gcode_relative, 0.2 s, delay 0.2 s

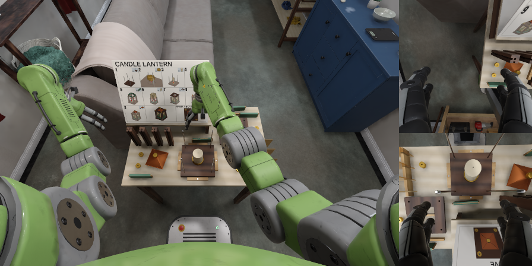R 545 -15 986, -20 -1 -98, -1 100 -1, 126, tips 19 -73 147, 18 73 147, -18 73 147, -18 -73 147. L 509 480 1045, 0 0 -100, 0 -100 0, 126, tips 18 74 147, 18 -74 147, -18 -74 147, -18 74 147. Base. Camera 103 2 1674, 50 0 -87, 0 -100 0

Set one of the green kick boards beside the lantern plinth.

T1 G91 G1 X-0.5 Y0.4 Z-29.8
